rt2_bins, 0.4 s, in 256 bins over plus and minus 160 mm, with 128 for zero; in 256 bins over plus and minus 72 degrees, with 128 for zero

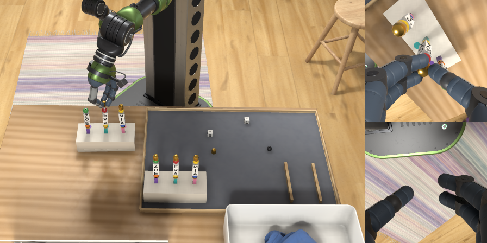R 73 -199 641, 0 -1 -100, 100 0 0, 27, tips 0 -23 145, 12 22 147, -12 22 147. L 597 323 1000, 3 -3 -100, 100 2 3, 2, tips 0 11 145, 12 -6 146, -12 -11 147. Base. Camera 1330 1181 2102, -54 -42 -73, -63 78 2

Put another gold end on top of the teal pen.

0 128 128 128 128 128 128 200 128 128 128 128 128 128 128 128 128 128 128 123 128 128 128 255 128 128 128 128 128 128 128 128 128 128 128 128
